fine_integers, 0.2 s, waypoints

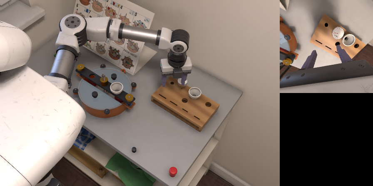R 744 -127 959, 0 0 -100, 69 -73 0, 66. Base. Camera 10 -496 1949, 49 36 -80, 59 -80 1
74352,-12748,95947,-29162,-11592,-15,6577,0,0,0

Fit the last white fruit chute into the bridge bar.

77730,-16956,94956,-28827,-12513,-33,6577,-1,0,0
